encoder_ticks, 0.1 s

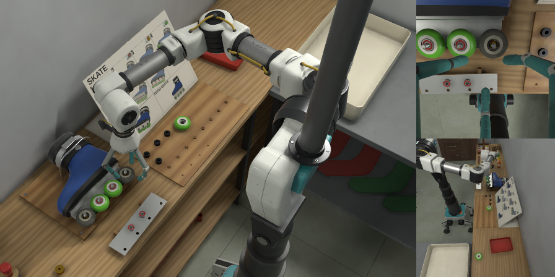R joints 81 20 -95 92 -99 82 14, 464 41 129, 0 0 -100, -51 -86 0, 61, tips 0 -37 200, 32 19 199, -32 18 199. Torso joints 444. Base. Camera -178 689 1487, 30 -52 -80, -84 -55 4
2974,2276,970,3095,921,2985,2202,61,0,-37,200,32,19,199,-32,18,199,444,0,0,2048

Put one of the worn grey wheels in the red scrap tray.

2976,2278,972,3086,924,2986,2190,62,0,-37,200,32,19,200,-32,18,199,444,0,0,2048
